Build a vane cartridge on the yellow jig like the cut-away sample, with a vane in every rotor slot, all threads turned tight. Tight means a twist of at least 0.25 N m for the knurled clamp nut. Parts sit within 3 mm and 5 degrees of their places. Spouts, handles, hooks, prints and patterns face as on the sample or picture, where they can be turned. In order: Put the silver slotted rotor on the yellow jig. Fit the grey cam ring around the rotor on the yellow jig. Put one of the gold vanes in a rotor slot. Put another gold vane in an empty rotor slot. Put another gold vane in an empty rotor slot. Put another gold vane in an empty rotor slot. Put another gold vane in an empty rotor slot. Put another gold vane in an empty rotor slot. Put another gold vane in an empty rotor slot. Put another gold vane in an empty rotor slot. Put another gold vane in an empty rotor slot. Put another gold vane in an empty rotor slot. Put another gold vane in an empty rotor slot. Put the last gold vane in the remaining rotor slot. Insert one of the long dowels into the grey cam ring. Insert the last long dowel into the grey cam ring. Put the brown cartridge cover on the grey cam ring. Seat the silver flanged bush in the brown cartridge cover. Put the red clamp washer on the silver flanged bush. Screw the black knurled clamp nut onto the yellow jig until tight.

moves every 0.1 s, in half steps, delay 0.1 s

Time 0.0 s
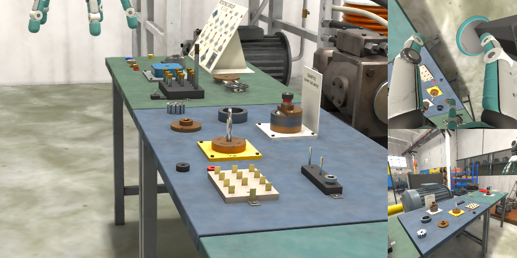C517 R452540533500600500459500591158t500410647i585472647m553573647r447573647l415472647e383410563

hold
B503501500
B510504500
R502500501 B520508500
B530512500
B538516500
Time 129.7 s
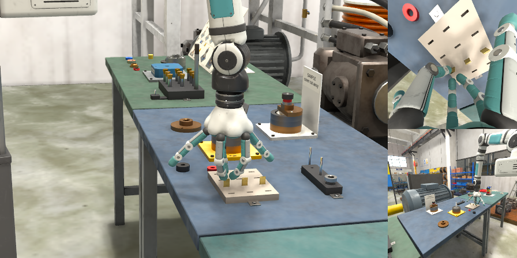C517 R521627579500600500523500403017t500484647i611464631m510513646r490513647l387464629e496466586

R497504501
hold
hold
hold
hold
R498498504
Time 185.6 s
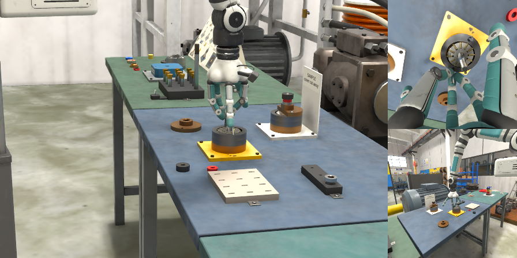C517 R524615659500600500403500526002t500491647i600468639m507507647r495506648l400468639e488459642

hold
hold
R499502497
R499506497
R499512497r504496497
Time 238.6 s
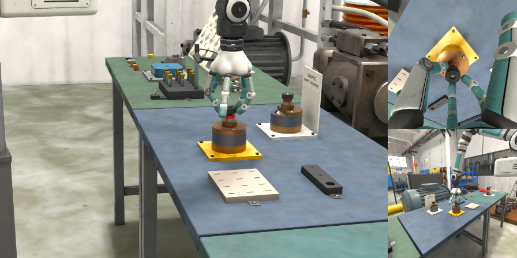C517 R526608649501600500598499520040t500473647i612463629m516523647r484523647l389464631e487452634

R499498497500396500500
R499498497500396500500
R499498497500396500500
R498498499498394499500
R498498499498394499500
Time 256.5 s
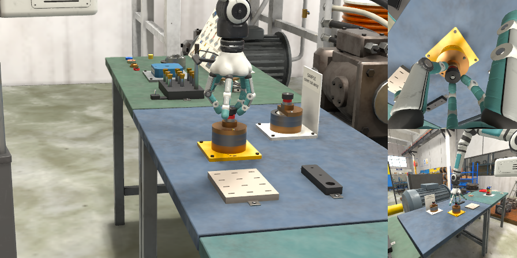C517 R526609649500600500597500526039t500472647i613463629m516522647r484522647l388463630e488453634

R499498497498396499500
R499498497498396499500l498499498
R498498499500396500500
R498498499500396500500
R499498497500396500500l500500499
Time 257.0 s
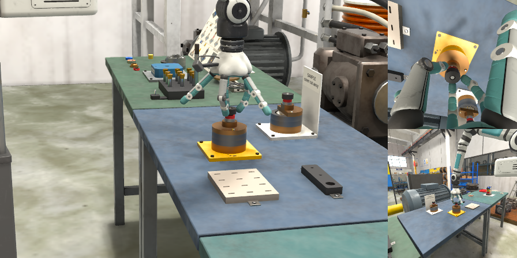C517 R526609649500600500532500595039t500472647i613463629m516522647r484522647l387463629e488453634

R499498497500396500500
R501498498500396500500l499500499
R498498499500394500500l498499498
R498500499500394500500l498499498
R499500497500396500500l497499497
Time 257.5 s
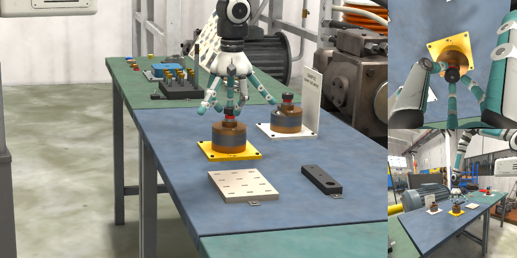C517 R526609649500600500438500578039t500472647i613463629m516522647r484522647l389464631e488453634

R499498497500396500500
R499498497500396500500
R499498497500410500500
R499498497500432500500
R498498499500460500500
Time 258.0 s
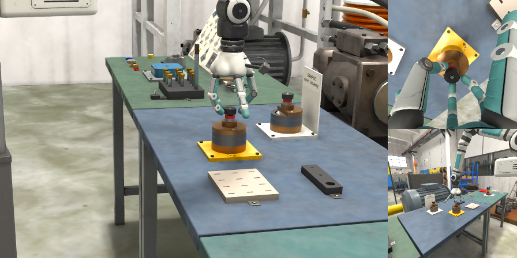C517 R526609649500600500400500499039t500472647i613463629m516522647r484522647l389464631e488453635

R498498499500484500500
hold
hold
Rt500503500m499498500r502497500l498500498
Rt500505500m497496500r503495500
Rt500505500m497496500r503495500
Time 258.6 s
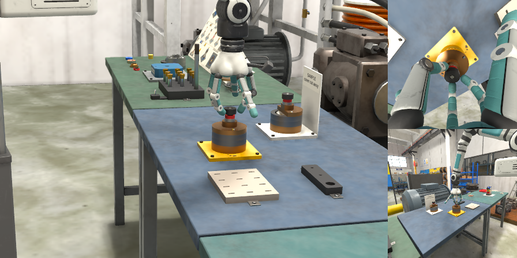C517 R526609649500600499401500486036t500474647i613463629m515521647r485521647l389464631e488453635

Rt500505500m497496500r504495500
Rt500500499r501499500
Rt500504498i499501501m498497498r502497498l498499498
Rt500507496i497501503m496495496r504494496l500499500
Rt500510496i493502506m495494496r505493496l504501503
R499498497501508498500l506502505
R499498497501528498500i494502505m496494497l506502505
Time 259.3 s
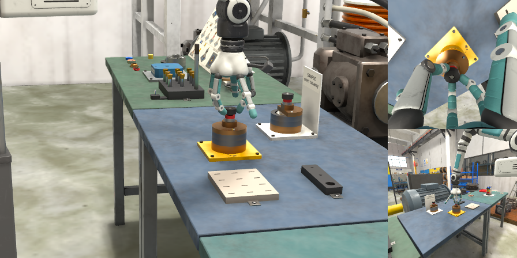C517 R526609649500600499401500487029t500477646i610464632m513518646r487518647l391464633e488453635

R499498497502552501500i494502505r505493496l506502505
R499498497502578501500i494502505l506502504
R499498497500596500500i494502504l504501503
R499498497500604500500
R499498497500606500500m495494497l503501502
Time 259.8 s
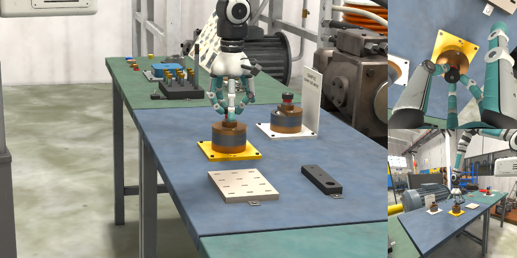C517 R526609649500600500409500542028t500478646i601467639m513518646r487518647l400467640e488453634

R499498497500604500500i496501502l501500500
R499498497500604500500i495502503
R499498497500604500500i495502503r504492496l501501500
R499498497500604500500i496502502l504502502
R499498497502606501500l506502503
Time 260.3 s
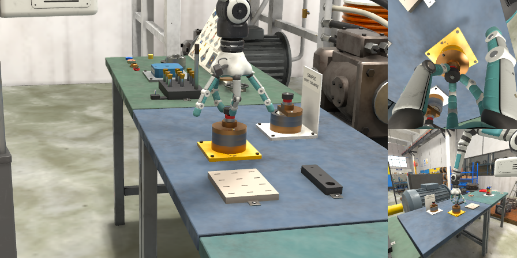C517 R526609649500600500486500599028t500478646i595469643m514518647r487518647l402468641e488453635

R499498497502606501500i497501501l506502503
R497498497500604500500i497501501l505502503
R497498497500604500500
R499498497500604500500
R499498497500604500500
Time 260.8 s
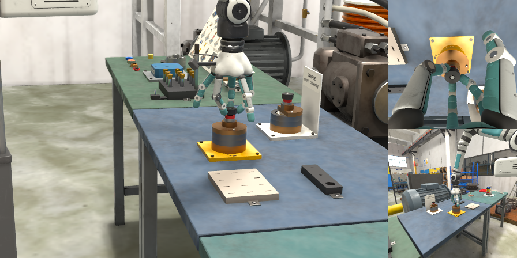C517 R526609649500600500575500566028t500478646i590471645m514518647r487518647l409471645e488453634

R499498497500606500500
R497498497500606500500
R499498497500604500500
R499498497500604500500
R499498497501606498500
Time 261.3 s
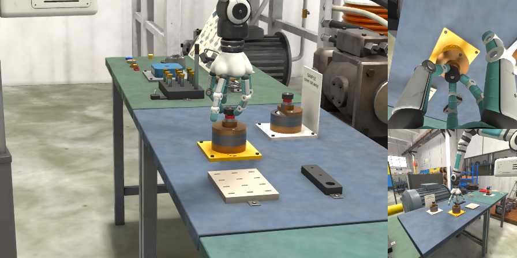C517 R526609649500600500596500473028t500478646i589471645m514518647r488518647l410471645e488453635

R499498497501606498500m494494496r503492496
R499498497500604500500
R499498497502604501500
R497498497500604500500
R497498497500604500500
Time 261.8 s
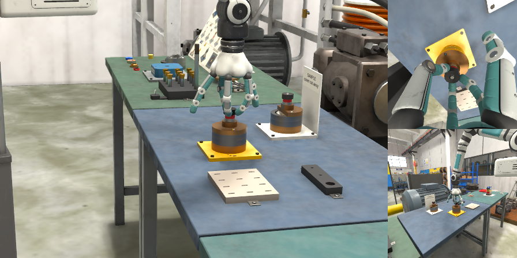C517 R526609649500600500530500405028t500478647i589471645m513518646r487518647l410471645e488453634

R498498499500604500500
R498498499500606500500
R499498497500602500500
R499498497500586500500
R498498499500564500500
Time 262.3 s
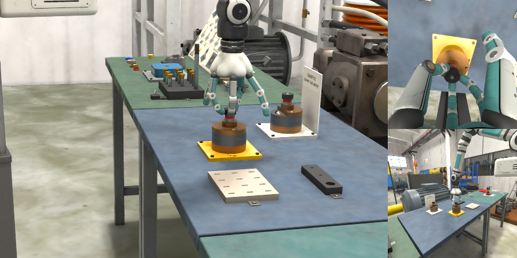C517 R526609649500600500438500422028t500478647i589471645m513518646r487517647l410471645e488453634

R498498499500536500500
hold
hold
hold
R499498497
Rt500505498m497497498r502496498
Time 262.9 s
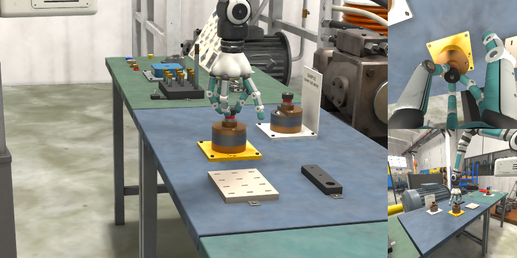C517 R526609649500600500417500444028t500478647i589471645m513518646r487518647l410471645e488453635

Rt500501500m500499500r500499500
Rt500499500m501500500r500501500
Rm500501500
Rt500499500m500501500r500501500
Rt500499500m501501500r499501500
Rt500496500m502503500r497503500
hold
Ri509497495l491497495
Ri516495491l487495492
R498498499501490498500i516495490l484494489
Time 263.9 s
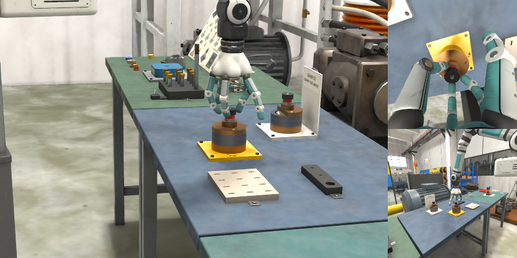C517 R526609649500600500417500444039t500472647i591471644m516522647r484522647l408471644e488453634

R498498499501468498500i514495490l488496491
R499498497500442500500i509497493l490497492
R499498497500418500500i506498495l493498494
R499498497500402500500i503499497
R499498497500396500500
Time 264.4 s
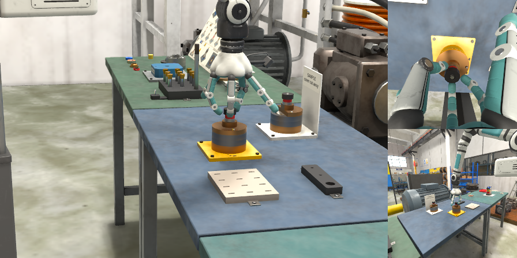C517 R526609649500600500446500416039t500472647i611464631m516522647r483522647l390464631e488453634

R499498497500396500500i502499498
R499498497500396500500i503499497l499500499
R498498499500396500500
R498498499500396500500i501500499
R499500497500394500500i501500499
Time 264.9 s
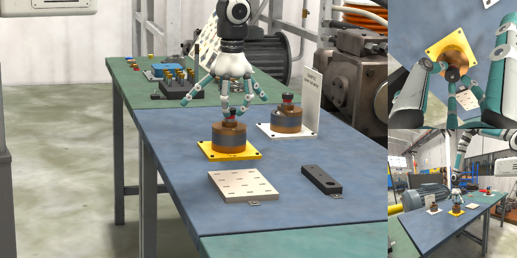C517 R526609649500600500541500409039t500472647i612464630m516522647r483522647l388464629e488453634

R499500497500394500500i502499498
R499498497500396500500
R499498497500396500500i502499498
R499498497500396500500
R498498499500396500500
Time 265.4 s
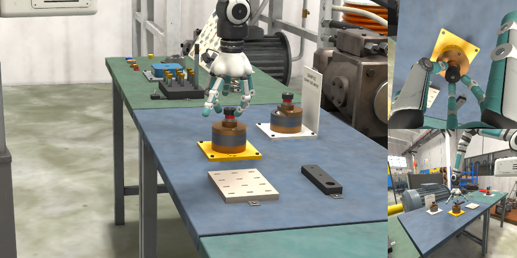C517 R526609649500600500599500484039t500472647i613463629m516522647r483522647l387464629e488453634

R498498499500396500500
R499498497500396500500
R499498497500396500500
R499498497500396500500
R498498499500394500500
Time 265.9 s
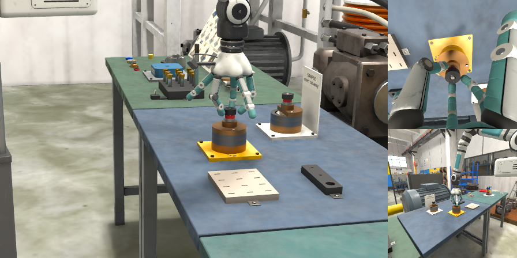C517 R526609649500600500567500574039t500472647i613463629m516522647r483522647l387464629e488453634

R499498497500394500500
R499498497500396500500
R499500497500396500500
R500500500501396498500
R498498499501396498500
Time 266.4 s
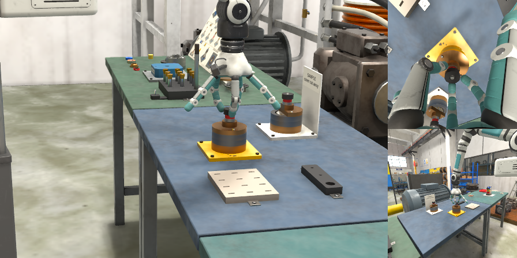C517 R526609649500600500475500597039t500472647i613463629m516522647r483522647l387464629e488453634

R499498497500396500500
R499498497500396500500
R499498497500396500500
R499498497500400500500
R498498499500418500500
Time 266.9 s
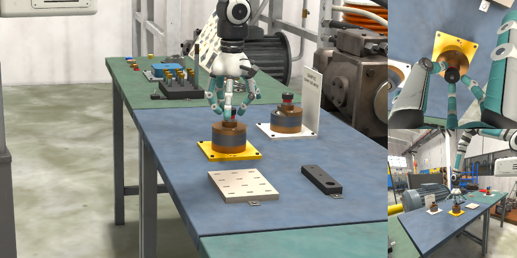C517 R526609649500600500405500532039t500472647i613463629m516522647r483522647l387464629e488453634

R498498499500442500500
R499498497501470498500
hold
R499498497500500500500
hold
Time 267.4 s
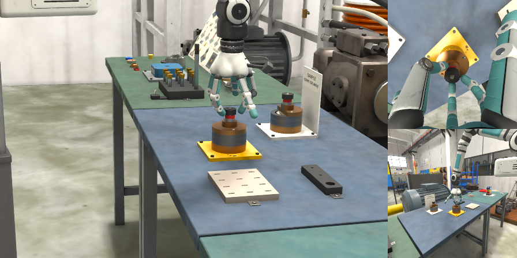C517 R526609649500600500401500487039t500472647i613463629m516522647r483522647l387464629e488453634

hold
Rt500503500m499498500r502498500
Rt500506500m497495500r504495500
Rt500506500
Rt500506499m497495499r504495499
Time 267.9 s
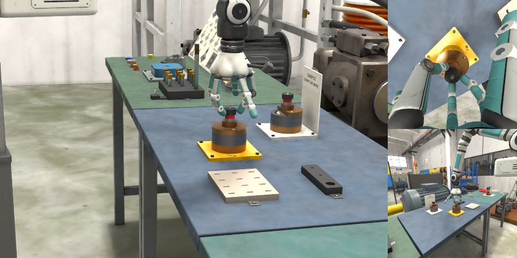C517 R526609649500600500401500487032t500476647i613463629m514520647r485519647l387464629e488453634

Rt500502499m499499499r502498499
Rt500505498i499500501m497497498r503496498l501500501
Rt500508496i496501503m496494497r505494496l503501503
Rt500510495i493503506m495493496r506492495l506502505
R499498497500504500500i494502505m495493496l506502505
R499498497500524500500i494502505l506502505
R498498499500550500500i494502505l506502505
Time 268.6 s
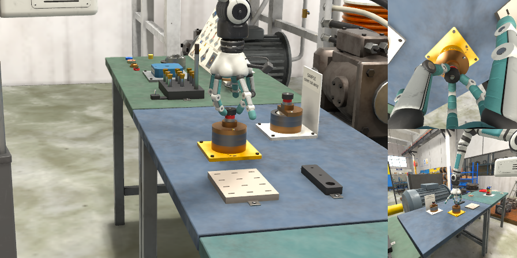C517 R526609649500600500401500488028t500478647i607465634m513518646r487518647l392465633e488453634

R499498497500576500500i494502504l506502504
R499498497500596500500i494502504l506502504
R499498497500604500500i494502504m494495497l507502504
R499498497501604498500i493502504l507502504
R499498497501604498500i494502504l507502504
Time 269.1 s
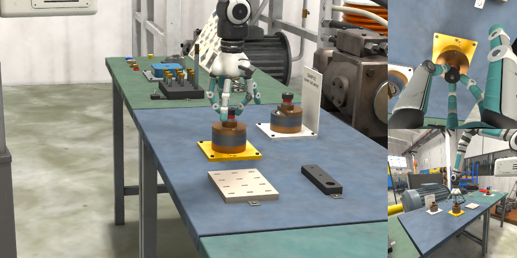C517 R526609649500600500418500558028t500478647i599468640m514518646r487518647l401468639e488453635

R499498497500604500500
R499498497502606501500i496501502l505501503
R499498497502606501500i499500500m494494496r505492496l504501502
R499498497500604500500
R499498497500604500500i499501500
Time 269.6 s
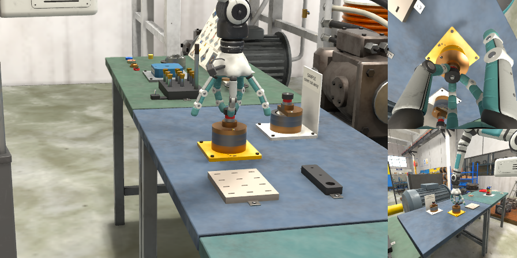C517 R526609649500600500504500600028t500478647i591470644m514518647r487518647l409470644e488453634

R499498497500604500500
R499498497500606500500i497501501
R499498497500606500500
R499498497500604500500
R499498497500604500500
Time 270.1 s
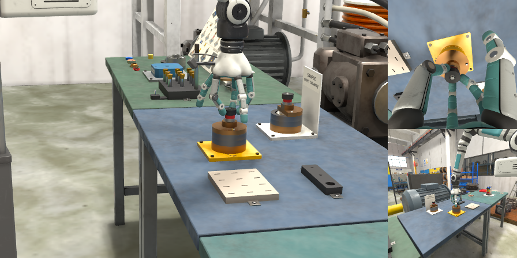C517 R526609649500600500586500551028t500478647i589471645m514518647r487518647l410471645e488453635

R499498497501604498500
R499498497501604498500
R499498497502606501500
R499498497502606501500
R499498497500604500500
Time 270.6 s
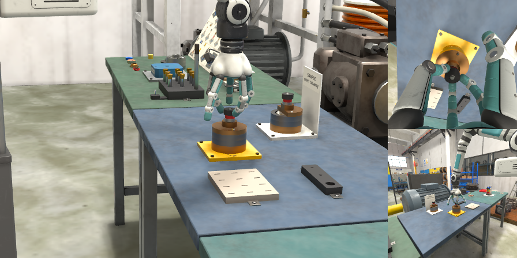C517 R526609649500600500590500457028t500478647i589471645m514518646r487518647l410471645e488453635

R497498497500604500500m493495496r504492496
R497498497500604500500
R497498497500604500500
R497498497500606500500
R497498497500606500500
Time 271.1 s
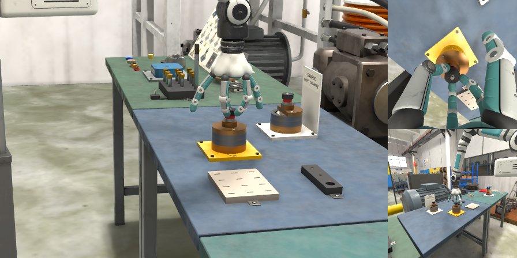C517 R526609649500600500513500401028t500478647i589471645m513518646r487518647l410471645e488453635

R497498497500604500500
R497498497500602500500
R497498497501588498500
R497498497500568500500
R498498499500538500500
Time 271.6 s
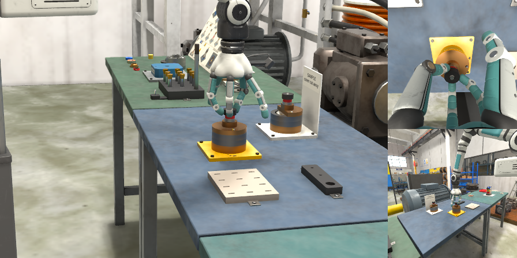C517 R526610649500600500428500431028t500478647i589471645m513518646r486518647l410471645e488453634

R498498499500514500500
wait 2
Rt500506498m496497499r503495498
Rt500501500m499499500r501499500
Rt500499500m500501500r500501500
Rm500501499
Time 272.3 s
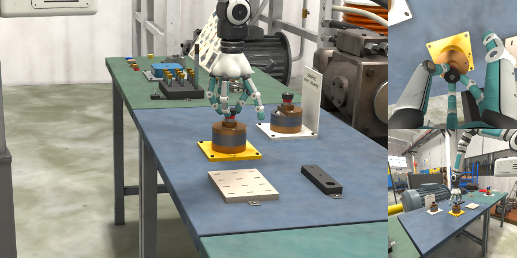C517 R526609649500600500417500445030t500477647i589471645m514518647r486518647l410471645e488453635

Rt500499499m500501499r499501499
Rm501501500
R499498497t500496500m502503500r497503500
Rr498503500
Ri506498497m501502500l495498497
Ri513496493l488496493
R499498497500492500500i513496492r500501500l487496492
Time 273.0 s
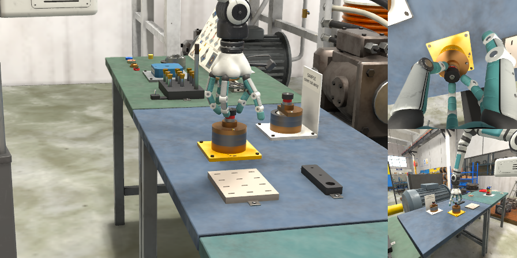C517 R526609649500600500417500445039t500472647i590471644m516522646r484522647l410470644e488453635

R499498497500472500500i513496491l484495490
R498498499500446500500i511496492l488496491
R498498499500418500500l492498493
R499498497500402500500i506498495l497499497
R499498497500396500500
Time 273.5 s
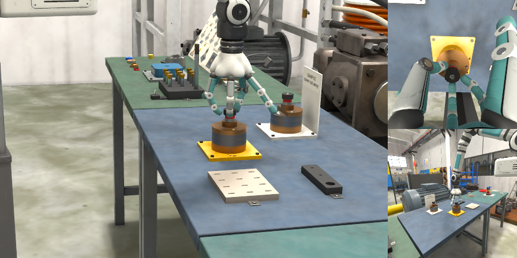C517 R526609649500600500444500417039t500472647i609464632m516522646r484522647l391465633e488453635

R499498497500394500500
R499498497500394500500i502500499
R499498497500394500500i501500499l496499496
R499500497500394500500
R498500499500394500500
